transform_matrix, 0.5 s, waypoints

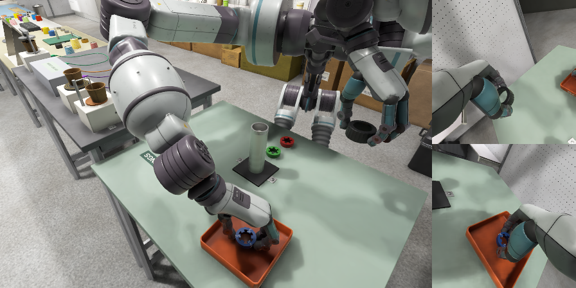R 723 -66 25, 0 -1 -100, -18 98 -1, 40, tips 22 28 153, 30 89 154, 6 89 154. L 506 124 225, -1 0 -100, -57 -82 0, 50, tips 21 -22 153, 29 -92 154, 6 -92 155. Camera 1043 6 544, -73 -31 -61, -38 93 -3
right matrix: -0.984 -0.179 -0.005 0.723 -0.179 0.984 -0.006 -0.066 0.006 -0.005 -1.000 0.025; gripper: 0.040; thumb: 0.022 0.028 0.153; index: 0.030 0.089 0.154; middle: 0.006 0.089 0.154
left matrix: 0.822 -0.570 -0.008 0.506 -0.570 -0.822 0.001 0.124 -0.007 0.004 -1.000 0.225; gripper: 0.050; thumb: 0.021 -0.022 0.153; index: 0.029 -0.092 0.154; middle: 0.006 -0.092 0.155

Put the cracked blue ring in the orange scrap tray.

right matrix: -0.984 -0.180 -0.010 0.723 -0.180 0.984 -0.001 -0.066 0.010 0.001 -1.000 0.021; gripper: 0.026; thumb: 0.022 0.036 0.152; index: 0.030 0.083 0.153; middle: 0.007 0.086 0.153
left matrix: 0.819 -0.574 -0.008 0.506 -0.574 -0.819 -0.004 0.124 -0.005 0.008 -1.000 0.225; gripper: 0.034; thumb: 0.022 -0.035 0.152; index: 0.029 -0.083 0.154; middle: 0.006 -0.088 0.154
